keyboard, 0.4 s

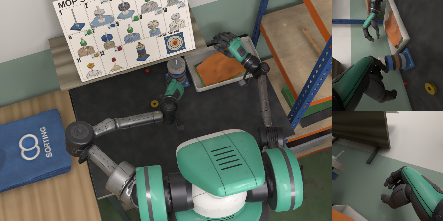R 146 1575 1012, -78 34 53, -24 -94 25, 20, tips 15 29 124, 21 64 125, 4 65 125, -12 64 122, -28 67 109. L -60 1571 802, -50 65 58, -76 0 -65, 35, tips 15 -13 124, 15 -81 125, 6 -43 74, -10 -40 66, -21 -39 59. Base. Camera 1709, -4 91 41, 100 4 0

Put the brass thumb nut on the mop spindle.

L> a22 f30 s11 q4 x1
